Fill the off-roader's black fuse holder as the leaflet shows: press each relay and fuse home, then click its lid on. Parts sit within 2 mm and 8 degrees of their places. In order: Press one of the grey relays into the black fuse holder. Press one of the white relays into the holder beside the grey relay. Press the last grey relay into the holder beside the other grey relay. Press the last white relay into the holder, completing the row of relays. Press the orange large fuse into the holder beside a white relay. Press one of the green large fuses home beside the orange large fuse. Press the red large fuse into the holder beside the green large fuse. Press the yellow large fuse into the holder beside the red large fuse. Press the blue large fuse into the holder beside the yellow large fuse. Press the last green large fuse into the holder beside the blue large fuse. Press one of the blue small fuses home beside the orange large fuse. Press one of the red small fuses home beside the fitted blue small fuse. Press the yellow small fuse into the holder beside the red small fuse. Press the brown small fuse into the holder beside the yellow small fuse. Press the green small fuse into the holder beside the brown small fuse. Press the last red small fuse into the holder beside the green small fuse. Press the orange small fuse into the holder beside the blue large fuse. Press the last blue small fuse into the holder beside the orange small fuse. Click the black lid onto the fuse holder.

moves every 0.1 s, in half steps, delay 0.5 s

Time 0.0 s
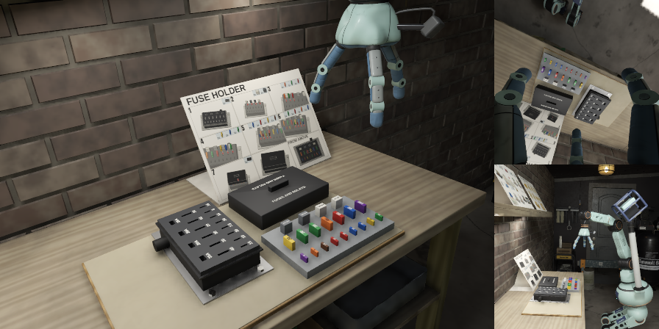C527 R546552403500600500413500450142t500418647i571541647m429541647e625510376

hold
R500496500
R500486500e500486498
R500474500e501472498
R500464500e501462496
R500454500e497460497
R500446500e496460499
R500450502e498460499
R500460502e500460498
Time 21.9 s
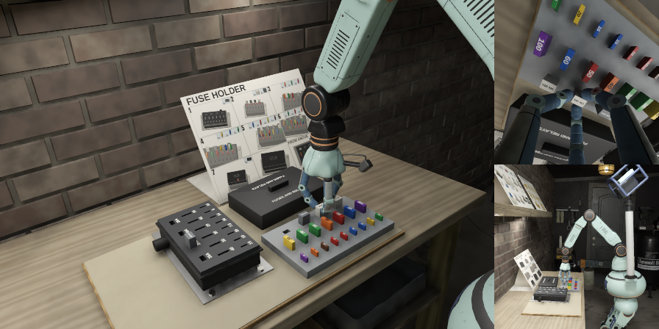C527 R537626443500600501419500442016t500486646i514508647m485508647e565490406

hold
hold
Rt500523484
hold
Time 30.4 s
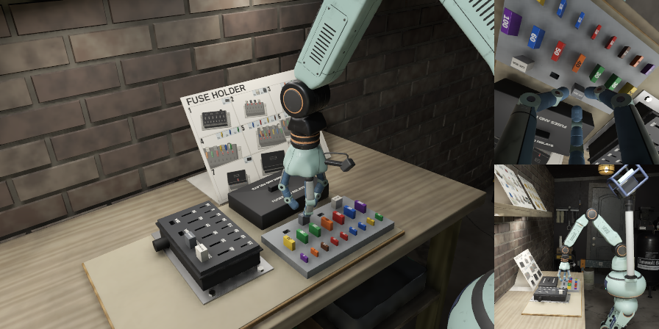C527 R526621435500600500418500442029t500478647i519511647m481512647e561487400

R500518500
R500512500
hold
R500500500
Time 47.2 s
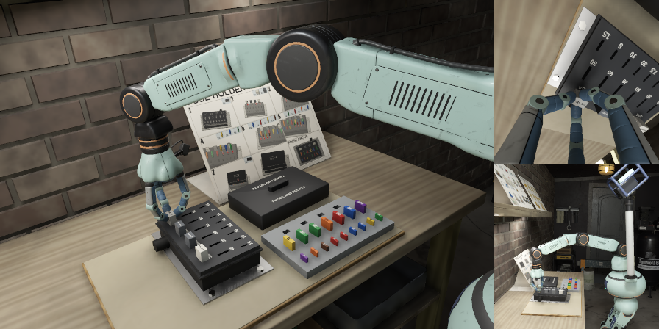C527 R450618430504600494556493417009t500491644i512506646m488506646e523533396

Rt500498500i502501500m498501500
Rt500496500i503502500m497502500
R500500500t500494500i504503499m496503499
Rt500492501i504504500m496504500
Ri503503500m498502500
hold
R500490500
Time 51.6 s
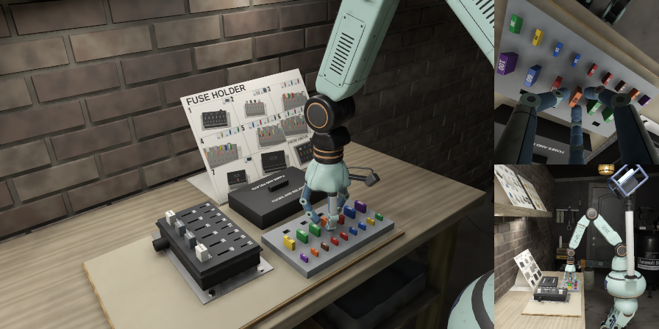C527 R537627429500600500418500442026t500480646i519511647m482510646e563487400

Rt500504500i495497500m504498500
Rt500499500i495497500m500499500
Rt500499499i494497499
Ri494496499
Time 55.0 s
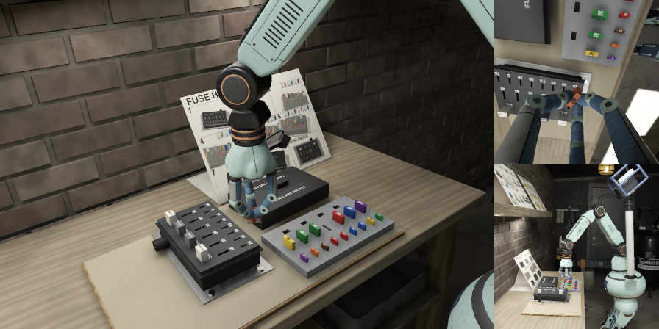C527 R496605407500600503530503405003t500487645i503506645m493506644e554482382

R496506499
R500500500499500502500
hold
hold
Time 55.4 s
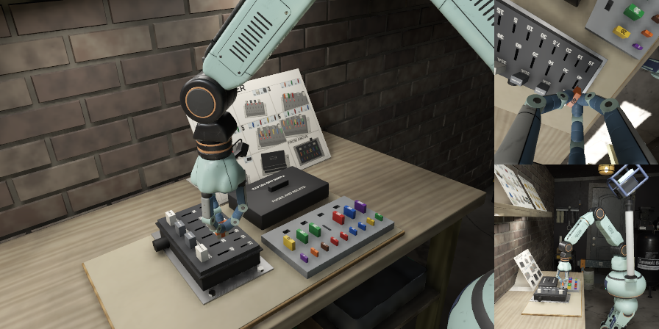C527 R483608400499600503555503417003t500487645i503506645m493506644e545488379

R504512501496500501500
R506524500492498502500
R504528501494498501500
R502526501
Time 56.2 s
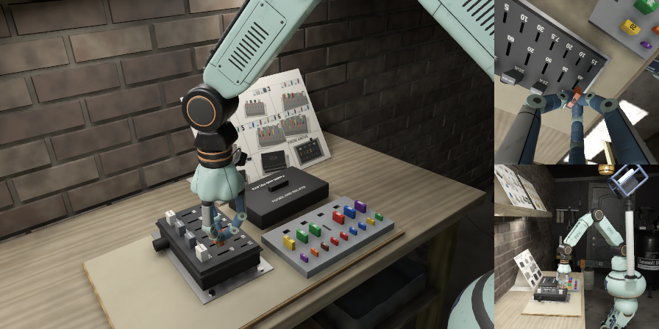C527 R483613400498600499557501418003t500487645i503506645m493506644e543490381

R500516500i471479470
R500520500
R500522500
R500526500
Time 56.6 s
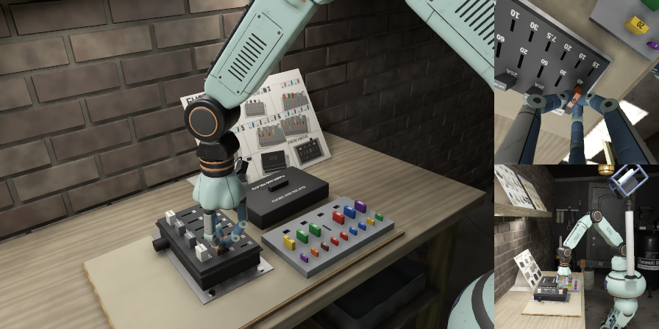C527 R483616400497600499557501418003t500487645i503506645m493505644e541492382

hold
hold
R500508500
R500498500
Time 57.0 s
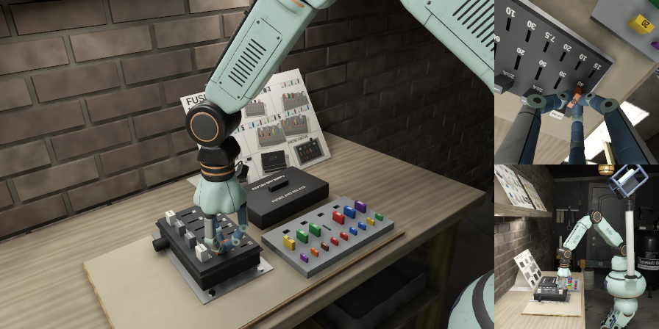C527 R483619400497600499557501418003t500487645i503506645m493506644e540493382

R500496500
hold
hold
Rt500515492i483488487m516489488
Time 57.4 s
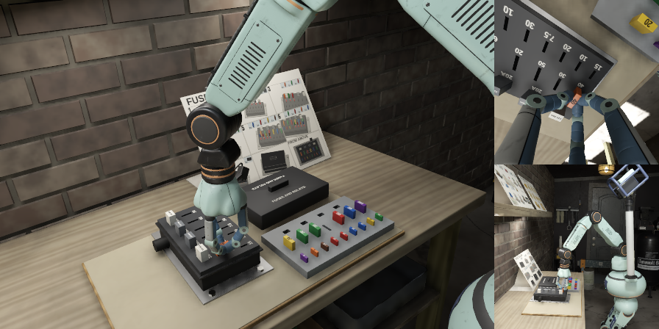C527 R483619400497600499557501418003t500487645i503506645m493506644e540493382

Rt500501500i499500500m501500500
Rt500498500i502501500m498501500
Rt500497500i503501500m498501500
Rt500498499i502500499
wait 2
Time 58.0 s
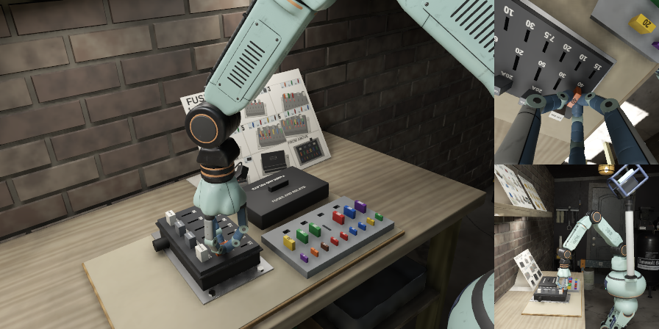C527 R483618400497600499557501418005t500486646i504507645m493506645e540493382

Rt500503500
R500492500
R500476500t500502500m499500499
R514466505498510500500
R535466516498528500500i504501500m498500500
R553476524498544500500t500499501i506501501m497501502
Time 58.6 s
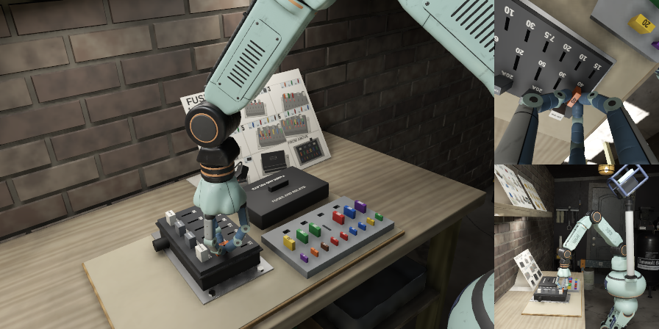C527 R483618400497600499557501418010t500483645i506508645m491508645e541493382

R558488527499554502500t500498501i507501501m496501502
R556498525500560502500t500497501
R553500524500564502500i503500501
R549500523500562502500i502500501m498500501
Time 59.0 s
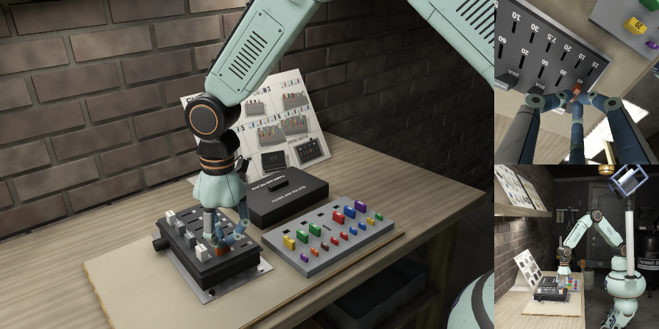C527 R485613401497600498551500414009t500486645i507508645m490508644e545488382

R549502523500562502500
R549504521500562502500
R549506521500562502500
R549512523501562504500
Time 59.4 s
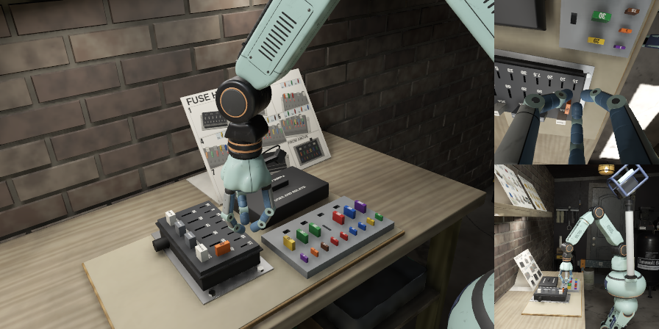C527 R496611406495600499518500402016t500484646i513509646m487508646e552484383

R551518522502562501500
R549526521502556501500
R542534518502548501500
R530536513502536500500
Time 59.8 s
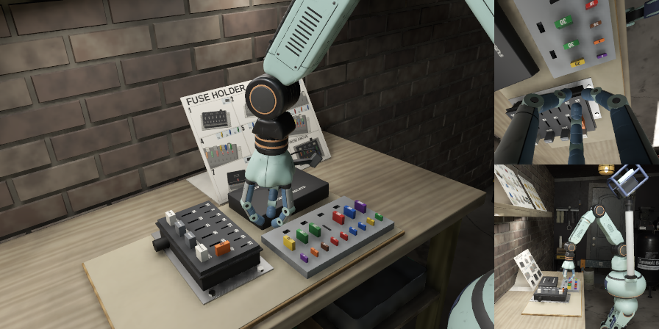C527 R508611412493600503465500406018t500483646i515509647m485508647e559480385

R514530507502522500500
R505518503500510500500
R502508500
hold
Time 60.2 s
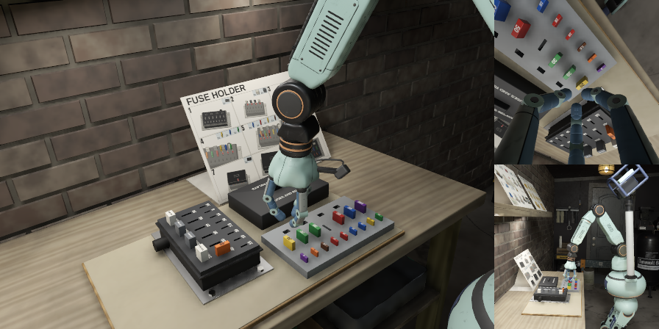C527 R519616417493599507428500431018t500483646i515509647m485508647e561481388

hold
hold
R500512500t500496500i503502500m497502500
R502522501
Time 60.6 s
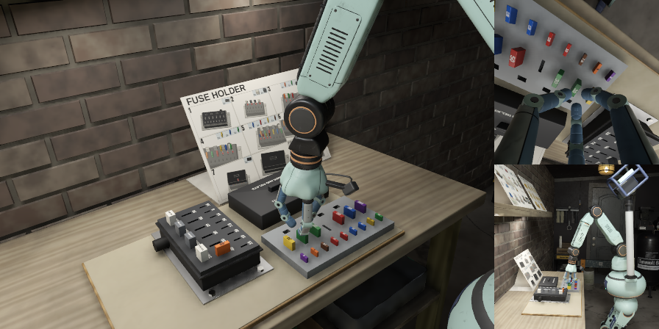C527 R522622418494599508418500442018t500483646i515509647m485508647e559483390

R502524501t500497500
R502520501i502501500
R500510500502502501500
hold
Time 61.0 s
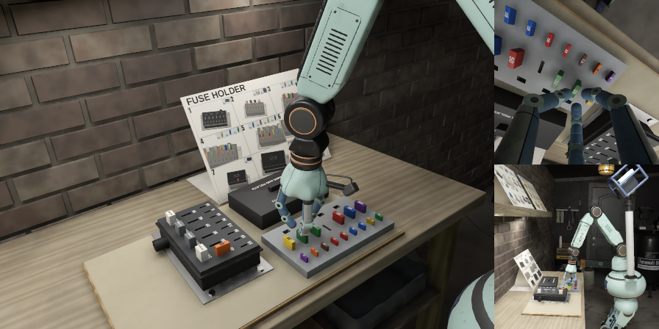C527 R522622418494599508419500442019t500482646i515509647m485508647e559483390

R500500500500500500500
R500500500
hold
Rt500505500i496497500m505498500
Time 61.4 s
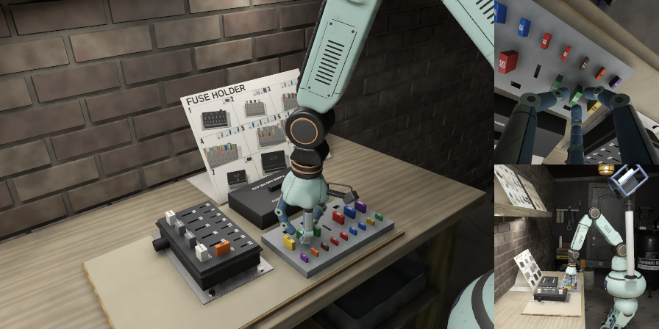C527 R522627419494599508418500442026t500479646i518511647m482510647e556486392

hold
Rt500505500i495497500m505497500
Rt500505500i495497500m505497500
Rt500505500i495497500m505497500
Rt500499500i495497500m501499500
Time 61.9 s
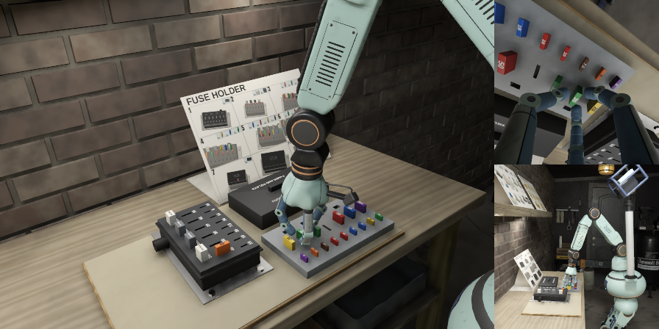C527 R522627418494599509418500442026t500479646i518511647m482510647e556486392

Rt500502499i498498499m502498499
Rt500513493i485491490m515490490
Rt500525486i474484479m527483479
Rt500530480i468480469m533480469
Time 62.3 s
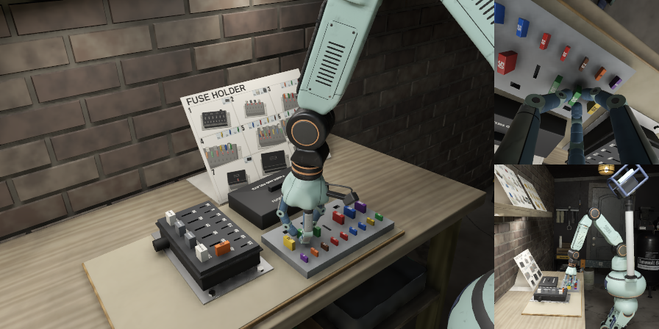C527 R522627418494599509418500442014t500485647i513508647m488508647e556486392

Rt500530480i471481472m528481473
Rm528481472
Rt500528481
hold
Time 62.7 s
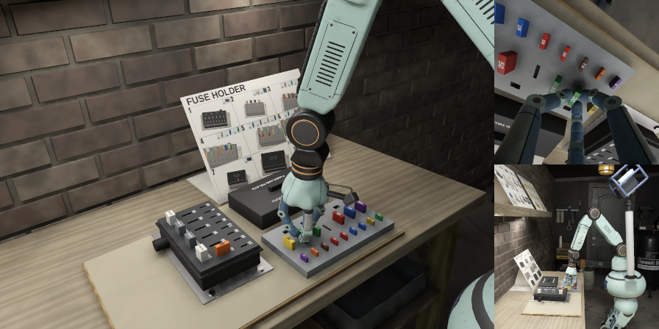C527 R522627418494599509418500442005t500486646i506506645m494506645e556486392

hold
hold
R500496500
R500482500
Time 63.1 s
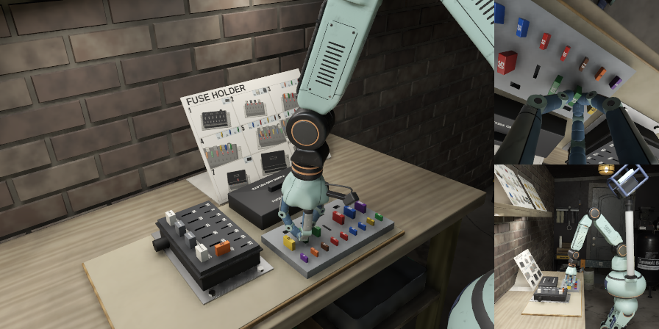C527 R522627418494599509418500442003t500487646i505506644m495506644e556486392

R498466500500496500500
R491446496500480500500
R478434495500464500500
R463438491500450498500
R450450488501442498500
R443464487502438500500
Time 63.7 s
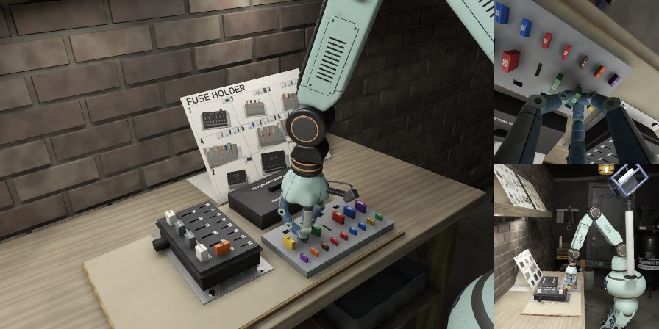C527 R522623418494599509419500441003t500487646i505506644m495506644e558483391

R441474486500436500500
R441484486500436500500
R439492487500436500500
R439498487500438500500
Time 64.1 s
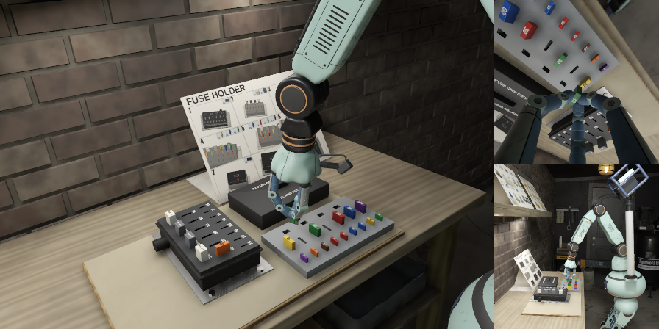C527 R514610416492599507444501417003t500487646i505506644m495506644e563478384

R438500485500438500500
R434500484502438501500
R430502485502440501500
R436506485500450502500
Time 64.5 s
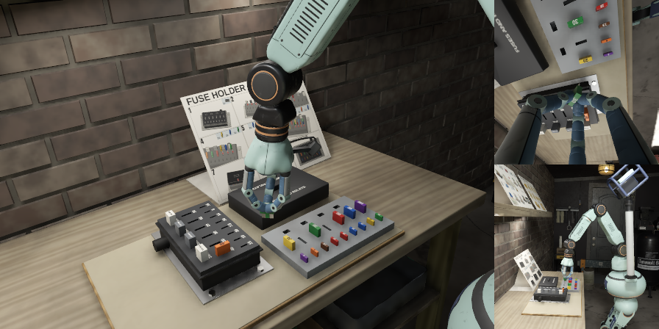C527 R503606413490599503484502401003t500487646i505506644m495506644e560479383

R445510485500460502500
R463512491500474502500
R480516495500488500500
R493510498500496500500
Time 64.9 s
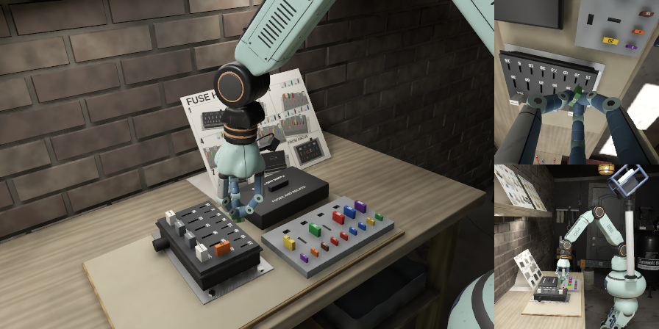C527 R487606409490599499536503407003t500487646i505506644m495506644e551485383

hold
R500500502500500502500
R500500502
hold
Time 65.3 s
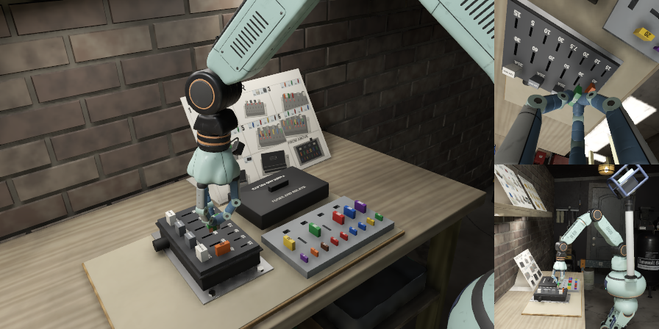C527 R478608407490599497555503417003t500487646i505506644m495506644e545490384

R500502500498500500500
R500512500494502501500
R502522501493504504500
R502526501
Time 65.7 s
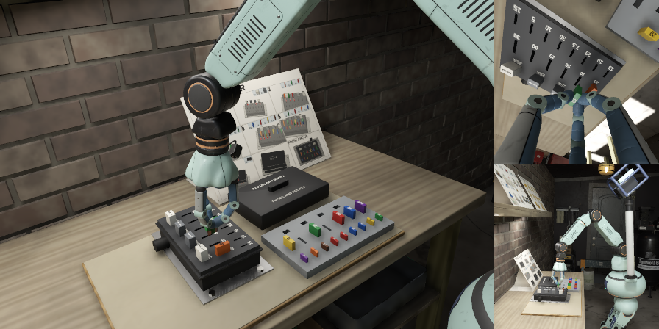C527 R478609407489599497555504417003t500487646i505506644m495506644e545490384

R502526501498500500500
R500520500
R500514500
R500512500
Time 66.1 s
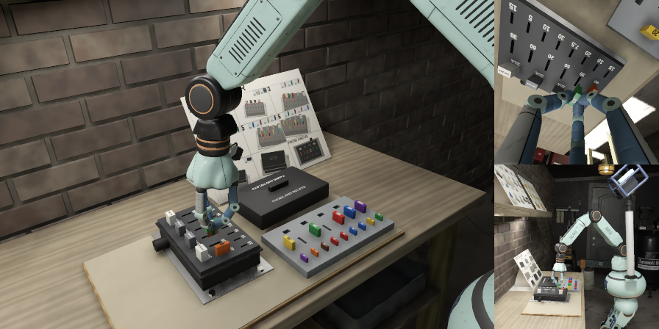C527 R478610407488599495555502416003t500487646i505506644m495506644e544490385

R500516500
R500518500
R500520500
R500522500
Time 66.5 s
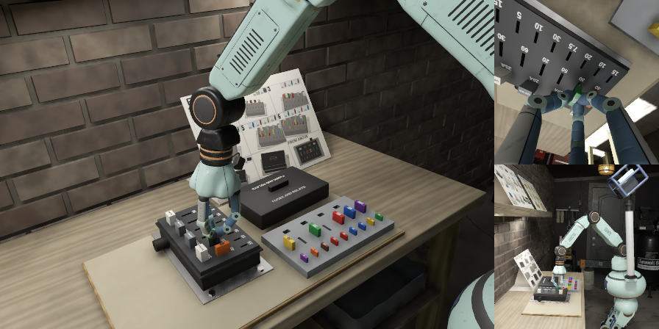C527 R478616407488599493554501416003t500487646i505506644m495506644e542493386

R500526500
R500522500
R502516500
R502506500
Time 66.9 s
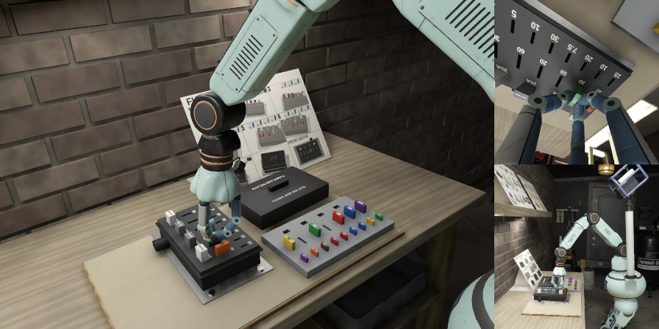C527 R478618407487599493554501416003t500488645i505506644m495506644e541495387

R502496500
R500496500
hold
hold
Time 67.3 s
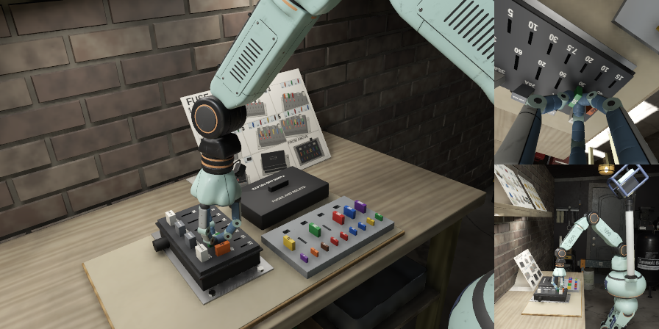C527 R478619407487599493554502416003t500488645i505507644m495507644e541495387

Rt500515492i484489488m516489488
Rt500501500i499500500m501500500
Rt500498500i502501500m498501500
Rt500497500i502501500m498501500
Rm499500499
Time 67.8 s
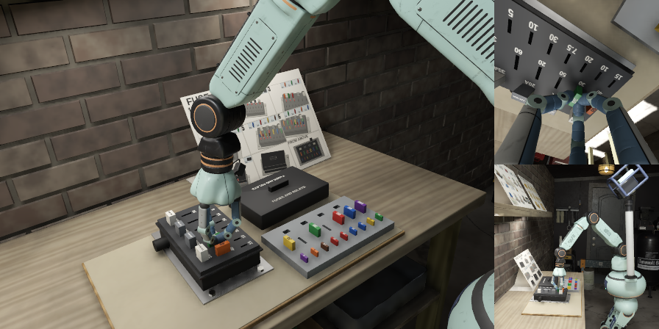C527 R478619407488599493554501416003t500488645i505507644m495507644e541495387

hold
Rt500500499
Rt500502499
R500490500
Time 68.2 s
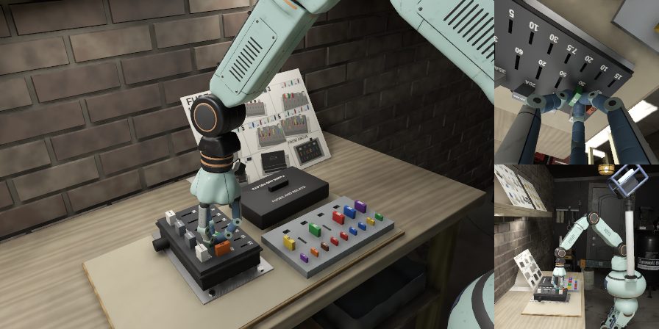C527 R478618407488599493554501416009t500485646i507508645m493508645e541495387

R500472500i500499499
R518462506500508500500
R550466518500522500500t500499501i503500501m497501501
R580476531500540498500t500498501i505501501m495501501
R596490538500556498500t500498501i506501502m494500502
R599498539500564498500t500498501
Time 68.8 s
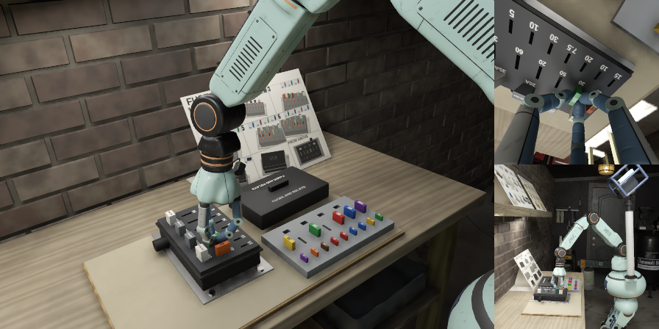C527 R478617407488599493554501416009t500485645i508509645m492508644e542493386

R596500538501566498500i503500501m497500501
R591500535501568496500i502500501
R587500534499568496500
R587502536500568498500
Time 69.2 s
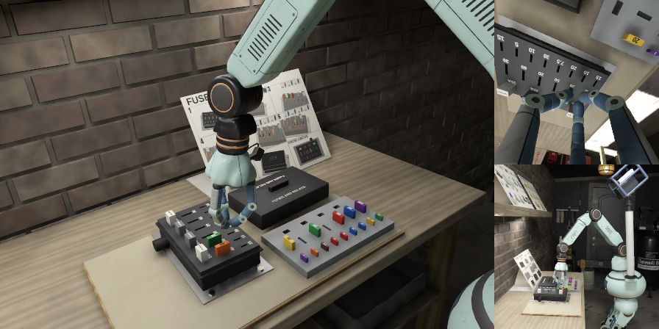C527 R491610412487599496534501406013t500485646i511508645m489509645e553485387

R589506535500568498500
R589512535499564496500
R589520535499560496500
R581528533500552498500
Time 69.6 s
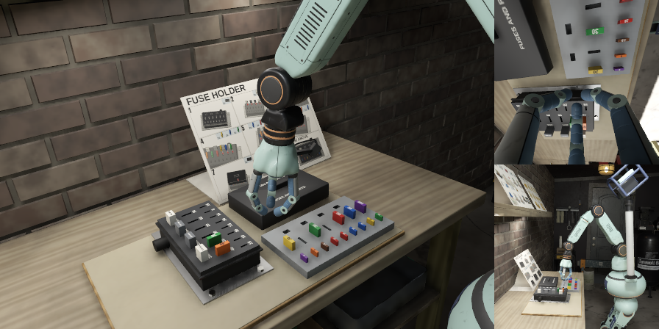C527 R511610421487599503483500401018t500483647i514509646m486509646e563479388

R565536527500540498500
R541536516500526498500
R520534507500514498500
R507522502502506500500
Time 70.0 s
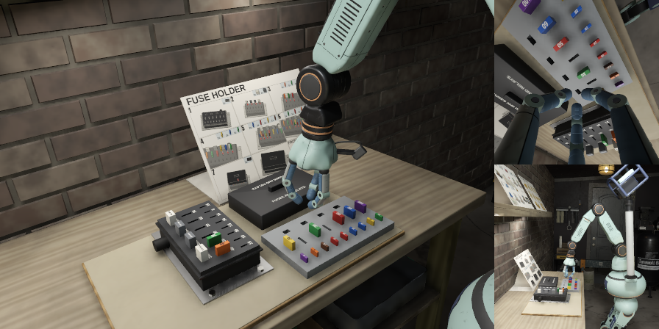C527 R531612429491599507438500421018t500483647i515509647m485509646e570478391

R502510500
hold
hold
hold
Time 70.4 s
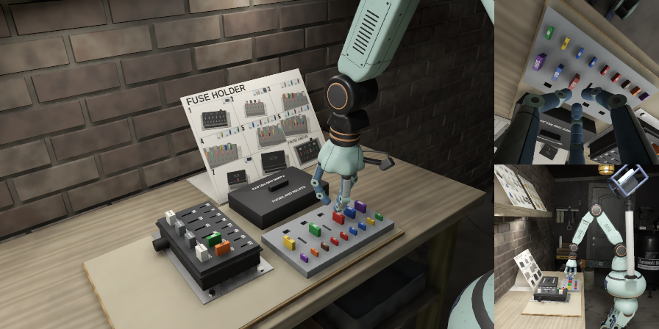C527 R543620434493599508419499441018t500483647i515509647m485509646e571481397

R500512500t500496500i503502500m496502500
R502522501
R502522501
R500518500
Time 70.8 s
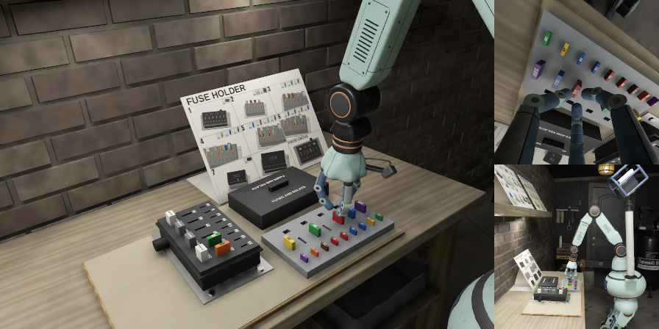C527 R544622434494599509418500442018t500483647i515509647m485509646e570482398

hold
R500504500
hold
hold
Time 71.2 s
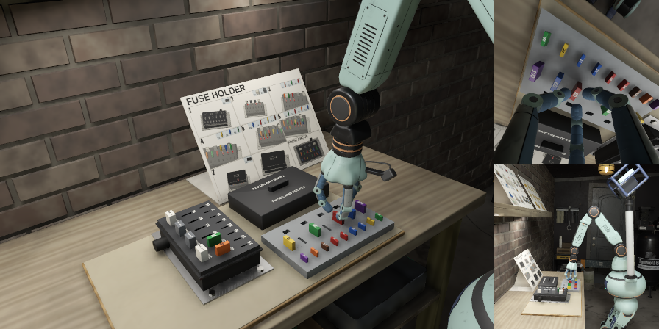C527 R544625434494599509418500442024t500480647i517510647m483510646e569484400

Rt500505500i496497500m504498500
hold
Rt500505500i496497500m504498500
Rt500505500i495497500m504497500
Rt500505500i495498500m504497500
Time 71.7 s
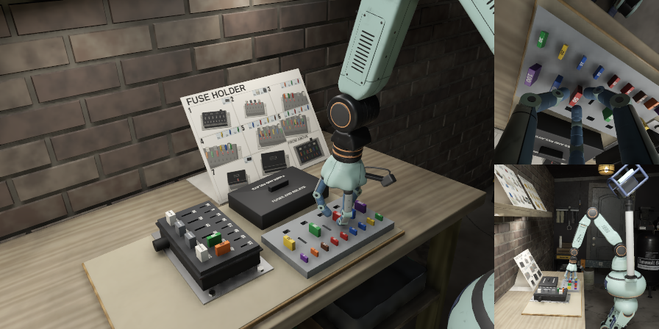C527 R544627434494599509418500442026t500479647i518510647m482511646e568485401

Rt500500499i499500500m502499500
Rt500511494i487491491m513492492
Rt500522487i475484480m525485481
Rt500529480i468480470m531481471
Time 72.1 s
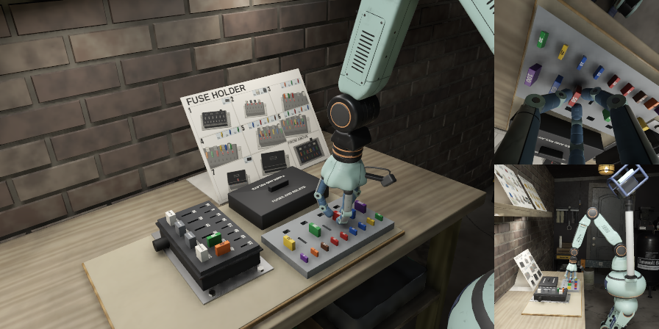C527 R544627434494599509418500442016t500485647i514508647m486509647e568485401

Rt500529480i475481476m524482478
Rt500528481i473481474m526482476
Rt500527482
hold
